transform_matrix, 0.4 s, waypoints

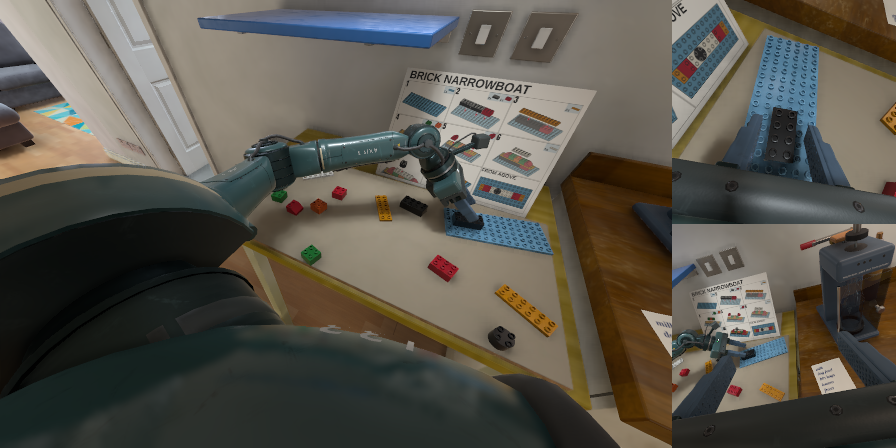R 346 -274 388, 87 33 -38, 34 -94 -5, 110. L 585 69 66, 30 -66 -68, -91 -41 0, 46. Base. Head 41 47. Camera 89 52 423, 51 45 -73, 66 -75 0
right matrix: 0.369 0.336 0.866 0.346 0.082 -0.941 0.330 -0.274 0.926 -0.050 -0.375 0.388; gripper: 0.110
left matrix: 0.283 -0.911 0.299 0.585 -0.624 -0.412 -0.665 0.069 0.729 0.002 -0.685 0.066; gripper: 0.046
base: 0.000 0.000 0.000
head: 0.719 0.818

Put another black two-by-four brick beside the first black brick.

right matrix: 0.369 0.336 0.867 0.346 0.083 -0.941 0.329 -0.274 0.926 -0.050 -0.375 0.388
left matrix: 0.075 -0.993 0.093 0.567 -0.624 -0.120 -0.772 0.152 0.778 0.000 -0.628 0.095
head: 0.716 0.818
